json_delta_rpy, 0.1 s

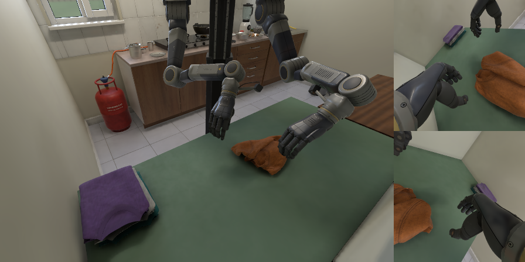R 513 27 912, 9 -3 -100, 94 -33 9, 57, tips 15 10 125, 21 84 126, 4 79 125, -12 80 122, -27 82 110. L 620 243 935, 2 -7 -100, -36 93 -7, 45, tips 15 -17 124, 21 -77 126, 4 -77 125, -13 -77 122, -28 -79 109. Base. Camera 1085 -16 1354, -79 -9 -61, -10 99 -2

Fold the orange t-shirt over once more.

{"right": {"position": {"x": 6.8, "y": 13.4, "z": -4.9}, "rotation": {"roll": 0.5, "pitch": 1.1, "yaw": -1.8}, "grip": 0.53, "little": {"little_x": 0.0, "little_y": -1.3, "little_z": 0.1}}, "left": {"position": {"x": 6.6, "y": 0.9, "z": -2.0}, "rotation": {"roll": 0.4, "pitch": 0.0, "yaw": 0.2}}}
